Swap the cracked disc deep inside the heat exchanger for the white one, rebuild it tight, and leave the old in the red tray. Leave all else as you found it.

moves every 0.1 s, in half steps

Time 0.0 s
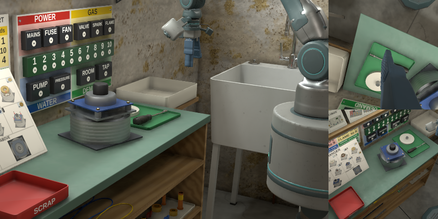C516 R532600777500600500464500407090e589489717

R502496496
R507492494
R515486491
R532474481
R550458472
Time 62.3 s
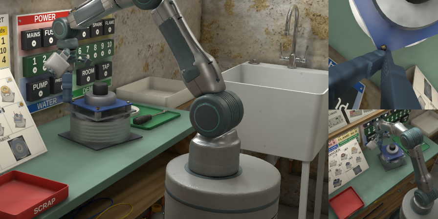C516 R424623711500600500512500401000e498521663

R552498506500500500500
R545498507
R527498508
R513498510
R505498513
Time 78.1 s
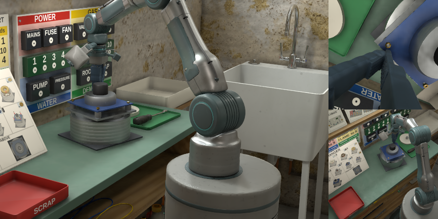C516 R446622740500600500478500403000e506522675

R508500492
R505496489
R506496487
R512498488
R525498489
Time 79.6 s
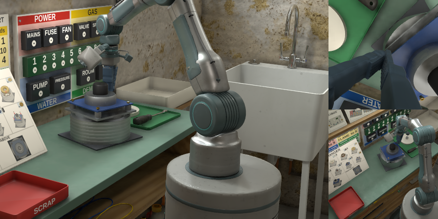C516 R456623741500600499478499402000e512520675

R465498520
R459496504
R464496486
R476496474
R485496469
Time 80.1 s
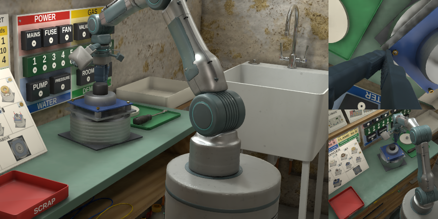C516 R448623742500600500478500403000e507523677

R491496472
R499498473
R505498483
R511498490
R524498491
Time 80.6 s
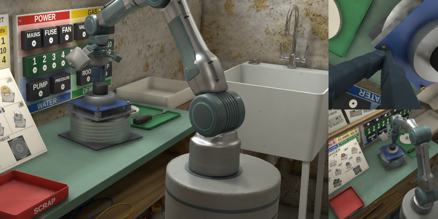C516 R447623738500600500478500403000e507521674

R545498487
R551496490
R538496493
R520498500
R512498508
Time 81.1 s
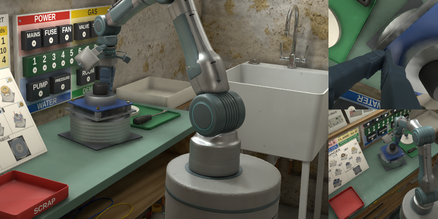C516 R455623736500600500478500402000e512518671

R509498515
R507498523
R500498530
R493498532
R478496530
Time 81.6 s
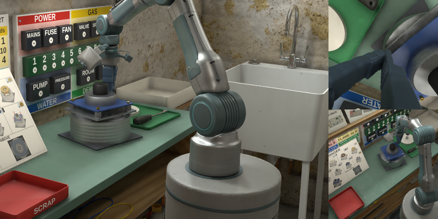C516 R456623741500600499478499402000e512520675

R465498520
R459496504
R464498486
R476498474
R488496473
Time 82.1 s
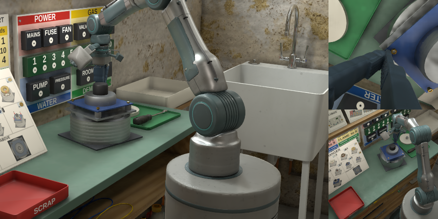C516 R448623743500600500478500403000e507523677

R493496475
R501498474
R505498483
R510498487
R525498489
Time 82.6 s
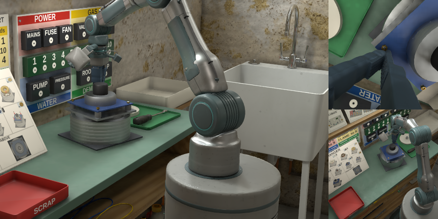C516 R447623738500600500478500403000e507521674

R547498488
R553496489
R536496492
R520498500
R512498508
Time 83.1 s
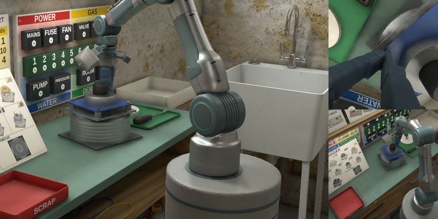C516 R455623736500600500478500403000e512518671

R509498515
R507498523
R500498530
R493498532
R478496530
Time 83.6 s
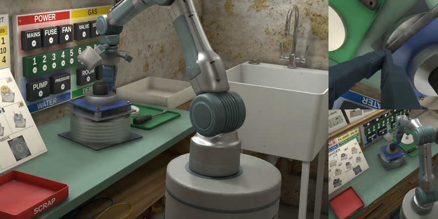C516 R456623741500600499478499402000e512520675

R465498520
R459496504
R464498486
R476496476
R486496476
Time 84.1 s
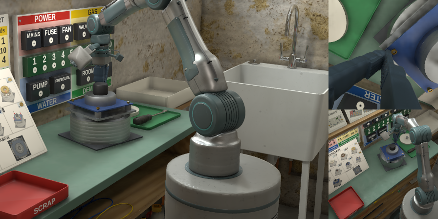C516 R448623742500600500478500403000e507523677

R491496481
R491498485
R491498490
R495498496
hold
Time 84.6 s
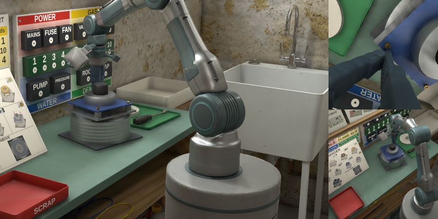C516 R445623739500600500478500403000e506523675

hold
hold
R508498497
R512498497
R510496491
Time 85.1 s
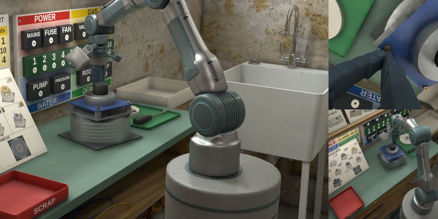C516 R446623739500600500478500403000e507522675

R506496487
R508496486
R516498488
R536498488
R551498488
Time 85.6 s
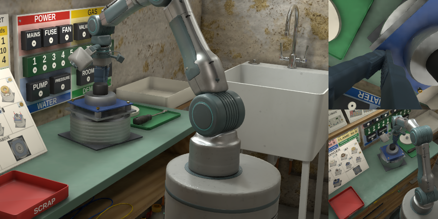C516 R451623737500600500478500403000e509520673

R545496492
R528498497
R515498505
R510498511
R507498518
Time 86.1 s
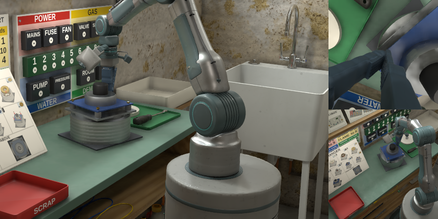C516 R457623737500600499478499402000e513518672

R502498525
R496498529
R488496532
R471496526
R459498513
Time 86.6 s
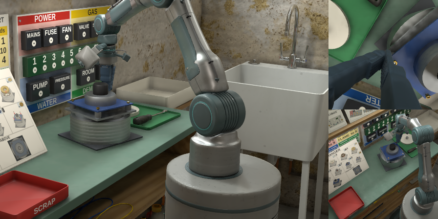C516 R454623744500600499478499403000e510521677

R459496495
R470496480
R484496473
R492498473
R497498472
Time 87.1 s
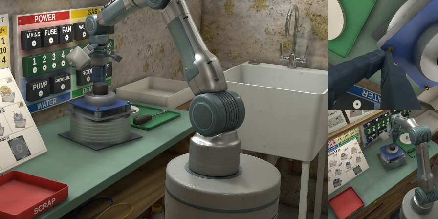C516 R447623740500600500478500403000e507522676

R501496478
R508498486
R517498490
R535498489
R551498488
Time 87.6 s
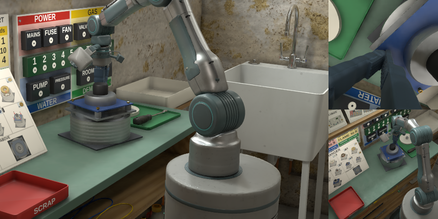C516 R451623737500600500478500403000e509520673

R546496490
R530498496
R512498503
R507498510
R505498518
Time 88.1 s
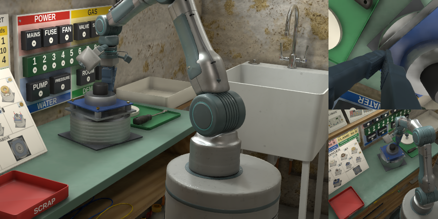C516 R457623737500600500478500402000e513518672

R503498523
R496498529
R487496529
R474498524
R462496512
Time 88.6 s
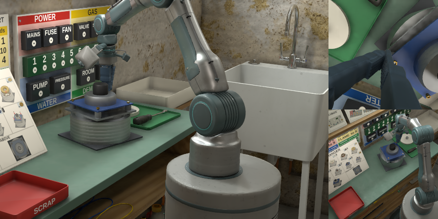C516 R453623744500600499478499403000e510521676

R461496494
R468496479
R482496472
R492498474
R499498478
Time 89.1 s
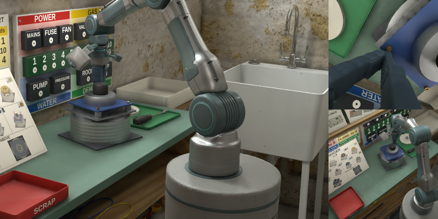C516 R447623740500600500478500403000e507522675

R502496481
R506496485
R513498490
R513498495
R511498496
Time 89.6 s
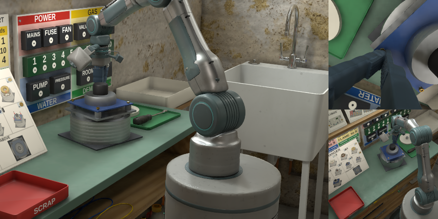C516 R448623737500600500478500403000e508521674

R509496491
R507494484
R506484485500502500500
R509476491500508500500
R529478489500530500500
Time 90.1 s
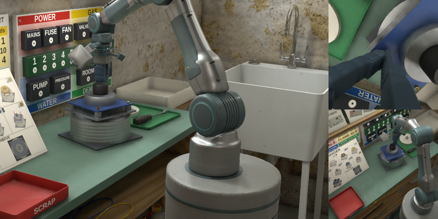C516 R450620735500600500474500404000e510519672

R555486479500556500500
R579494465500582500500
R586496453500596500500
R583498447500598500500
R571500448500588500500
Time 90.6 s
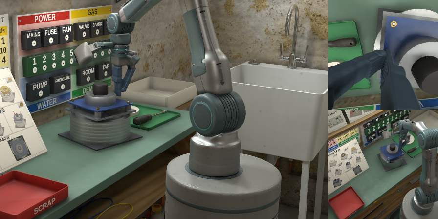C516 R468619727500600500420500440000e522511662

R549502458500566500500
R531500470500542500500
R514498484501520498500
hold
hold
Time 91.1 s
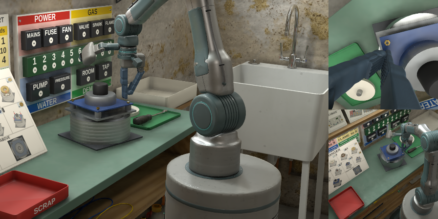C516 R475620721500600500404500471000e527508657

R501498498
hold
R503504497
R505514493
R507516490
R505510489
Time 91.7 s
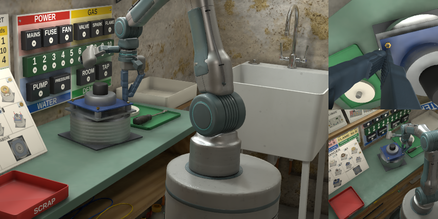C516 R476622720500600500404500471000e527508657

R502502490
R496498489
R495498487
R497498483
R504498471
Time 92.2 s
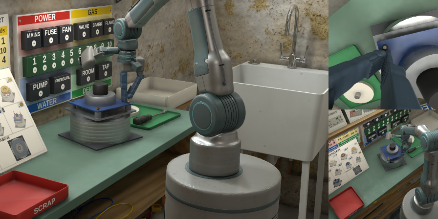C516 R475623719500600501404500471000e527508656

R515498452
R521498448
R516498463
R513498482
R516498494498500499500
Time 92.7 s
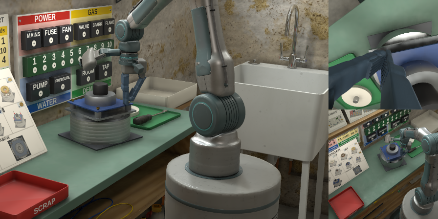C516 R477623710500600501404500471000e530506651

R520498500
R524498506
R524496515
R525496522
R518498534
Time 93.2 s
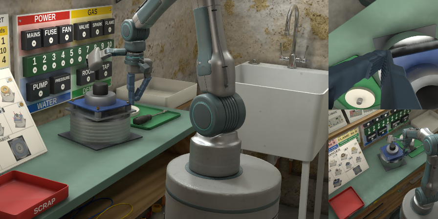C516 R482623712500600500404500471000e532506651

R504500541
R486498537
R474498524
R468496508
R471496496
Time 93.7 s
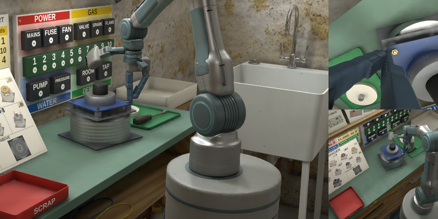C516 R480623719500600500404500471000e528508656

R474496490
R482498487
R490498487
R498498484
R506498472
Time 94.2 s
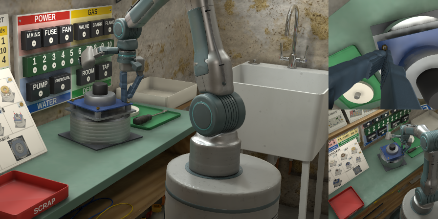C516 R475623719500600500404500471000e527508656

R515498452
R520498450
R515498465
R514498482
R515498491
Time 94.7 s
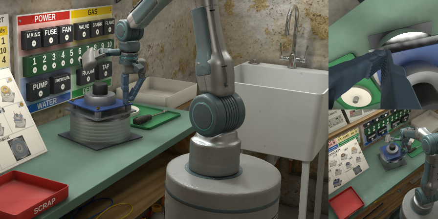C516 R477623710500600501404500471000e530506651

R520498500
R525498507
R527498514
R527498523
R518498534
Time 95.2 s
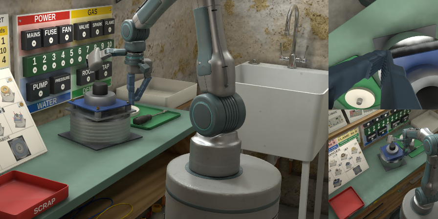C516 R482623711500600500404500470000e532506651

R503498543
R486496537
R474498524
R469498506
R471498496
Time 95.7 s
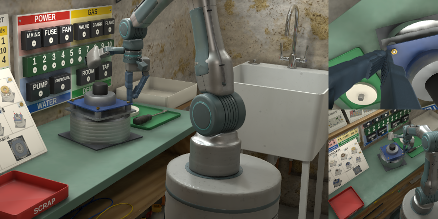C516 R479623719500600500404500471000e528508656

R477496492
R481498489
R489498486
R498498484
R507498470
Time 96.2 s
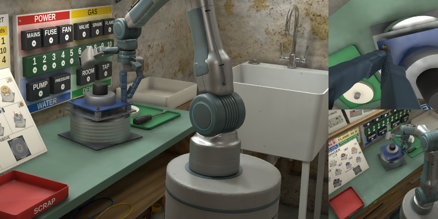C516 R474623718500600500404500471000e527508656

R517498453
R521498448
R516498463
R514498482
R514498493
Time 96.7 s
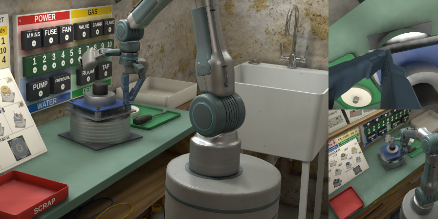C516 R477623710500600501404500471000e530506651

R520498500
R526498505
R528498515
R527498523
R518498534
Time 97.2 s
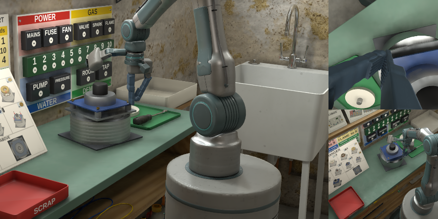C516 R482623712500600500404500471000e532506651

R504498541
R486496537
R472498523
R470498509
R476498500
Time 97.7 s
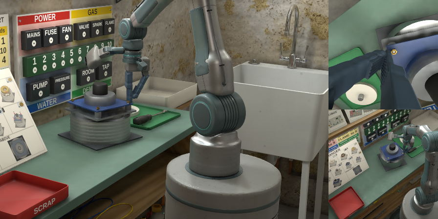C516 R479623720500600500404500471000e528508656

R483496499
R485496500
R488498501
hold
R500498500
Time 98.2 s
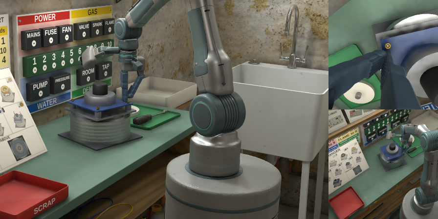C516 R475623720500600500404500471000e526509658

hold
hold
R503498493
R506498487
R502498486
R495498487
